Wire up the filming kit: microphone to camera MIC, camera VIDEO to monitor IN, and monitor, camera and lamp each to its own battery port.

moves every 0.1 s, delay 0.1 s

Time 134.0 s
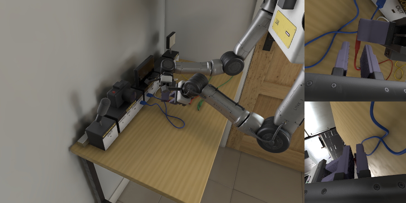C538 R514656450489549414504587549008e601628490 L524652447456577547512454588023e606636376

L499513509
R500500500500500500500 L498514508
L498512507501500500500
L498507505
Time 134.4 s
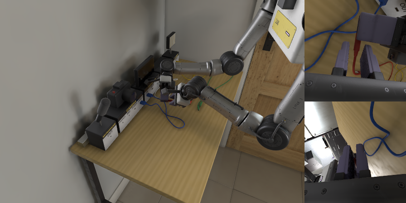C538 R513656450489548413506588547008e600628490 L524657450456576547511452587023e607636378

hold
L500500500
hold
L500500500500500500477
L500500500
hold
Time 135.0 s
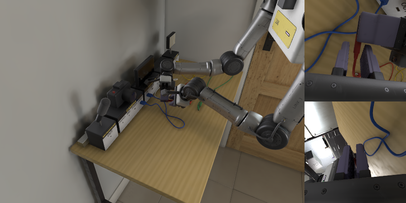C538 R514656450489548413506588547008e600628490 L523658451456576548511452587023e607636379

hold
hold
hold
hold
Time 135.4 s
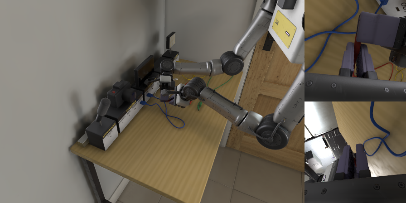C538 R514656450489548413506588547008e600628490 L523658451456576548511452587009e607636379

hold
hold
hold
R500500500500500500522
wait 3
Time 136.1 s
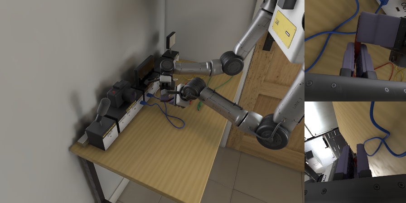C538 R513656450489547413506588547014e600628490 L523658451456576548511452587008e607636379

hold
hold
R501497506
R502491517501500500500
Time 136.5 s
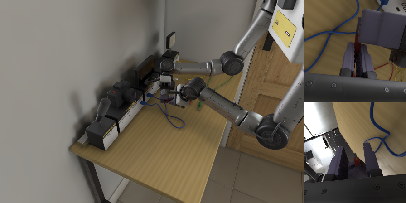C538 R514656450489548413506588547030e600628490 L523658451456576548511452587008e607636379

R506490522504498502500 L496500498498501501500
R511495517509495506500e510505509 L489501494495503502500
R514500510512493510500 L480502487492505503500
R514502505513492511500 L473503481489507504500
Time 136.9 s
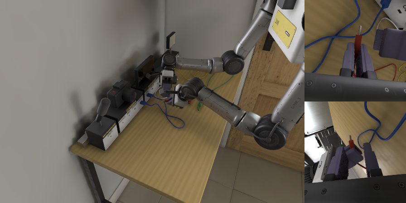C538 R517653458489555417499583555030e603629494 L520659450456577546515456589008e605636378

R515504505514491510500 L469503479486509504500
R515504505514490509500 L468503480486510504500
R515504505514490509500 L467503479486510504500
R515504505513489509500 L467503478486509504500
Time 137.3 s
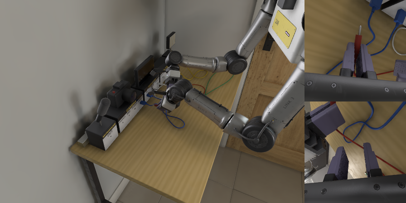C538 R524655460491570429479569570030e608631498 L507660441456582536529475592008e592633374

R515504505513489508500 L467503479486509503500
R515504506514489507500 L468503480486510503500
R515504506514488507500 L470506482489508502500
R515504505513488506500 L473511485493505501500
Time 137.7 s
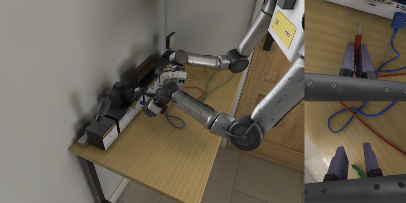C538 R530656462492582443460550577030e612632504 L493661433456586525543496590008e578627370

R515504505513487506500 L478513491
R515504506513487505500 L483513494499501501500
R515504506513487504500 L489509497
R515504506513487504500
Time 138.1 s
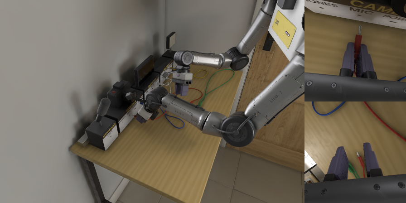C538 R536658464495591459442531576030e614632510 L484667429456587523546500589008e571623371

R515503505513486504500 L499500500
R515503505513486503500
R515503506513486502500
R515503506513486501500
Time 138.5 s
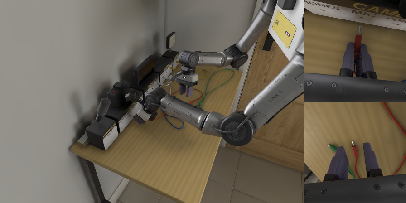C538 R543659467497597477426513566030e615631515 L483667429456587523546500589008e570623371

R515503506513486500500
R513502505512487500500
R511502505510489500500
R509501504507491499500
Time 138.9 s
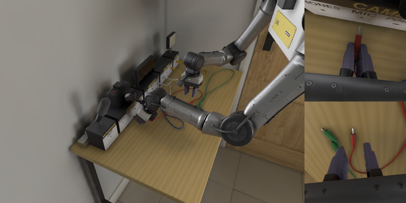C538 R549660469499600494415502552030e614629520 L483667429456587523546500589008e570623371

R506501502504495499500
R502500500502498500500
hold
hold
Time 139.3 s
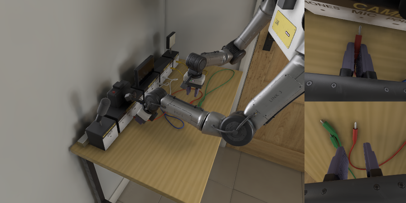C538 R551661470500600500411500546030e613629521 L483667429456587523546500589008e570623371

hold
hold
hold
L499500500
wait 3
L497500502
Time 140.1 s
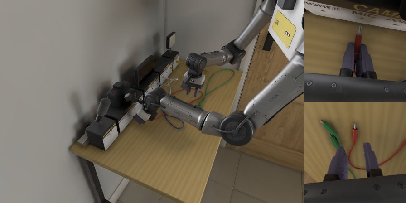C538 R551661470500600500411500546030e613629521 L483667429456587523546500589008e570623371

L494500503
L494499503
L495500502
L495500502
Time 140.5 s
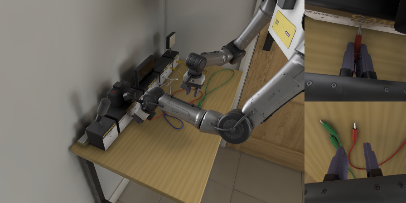C538 R551661470500600500411500546030e613629521 L481667430456587523546500589008e569622373

L495499502
L494498503
L493497504
L491496504
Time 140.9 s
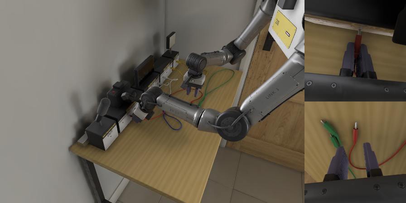C538 R551661469500600500411500546030e613629521 L479667431456587523546500589008e567621374

L491495505
L489494505501500502500
L487493506
L488493506502500503500
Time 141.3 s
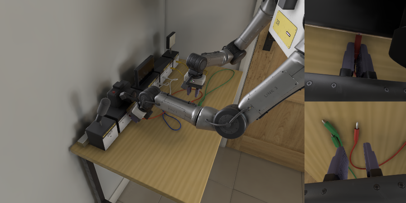C538 R552661469500600500411500546030e613629521 L478667432457588522546500589008e565619376

L490493505
hold
R496499502 L490493505501500503500
hold
hold
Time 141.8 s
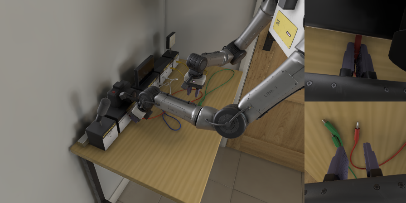C538 R552661469500600500411500546030e613629521 L478667432457587522546500589008e565619377

hold
R495499502
R493498503
hold
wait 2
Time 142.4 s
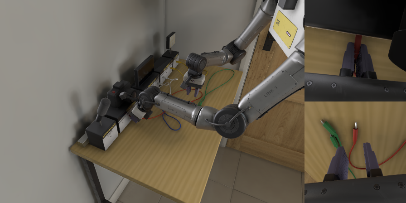C538 R551661470500600500411500546030e612629521 L478667432457587522546500589008e565619377

R493504498500504500493 L494495503501500502500
R490510494500508500500 L497497501501500501500
R488516490500512500500 L499499500
R490519488500514500500 L501500500
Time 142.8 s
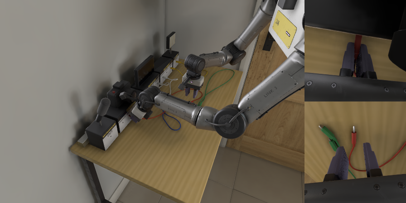C538 R549663468500600500414500551026e612629519 L478667432457587522546500589008e565620376

R492520489500512500500 L501500500500500501500
R494519493500508501500
R497518497500504501500
R500515499
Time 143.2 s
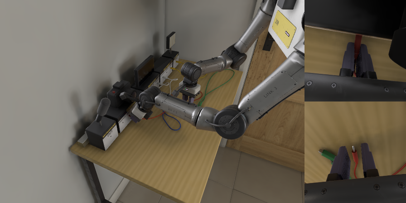C538 R545671464500600500424500565023e612631512 L478667432456587523546500589008e566620376

R501508500
R501503500500500500500
hold
R500500500
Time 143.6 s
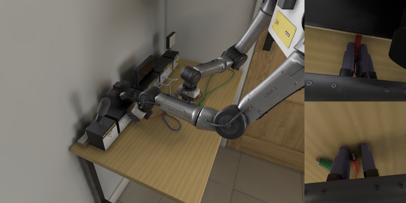C538 R545675464500600500425500566023e612631511 L478667432456587523546500589008e566620376

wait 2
R502500499
R503500498
R504501498
hold
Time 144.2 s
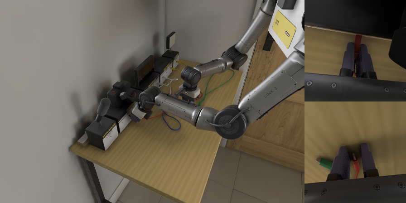C538 R546675464500600500425500566023e612631511 L478667432456587523546500589008e566620376

hold
hold
R500500500500500500477 L502499499500500500516
hold
hold
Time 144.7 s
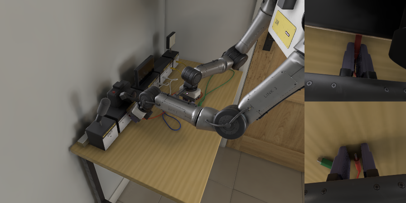C538 R546675464500600500425500566023e613631511 L478667432456587522545500589008e566620376

L501500499
hold
hold
R500494500 L501495500
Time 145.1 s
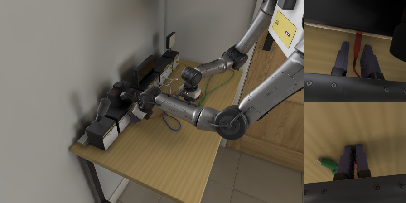C538 R546675464500600500425500566008e613631511 L478667431456587522546500589024e566620376

R500484500 L504484498
R497476499499502500500 L509477497501500500500
R492473495496506500500 L515477497504498499500
R487476491492510500500 L520482497507497499500
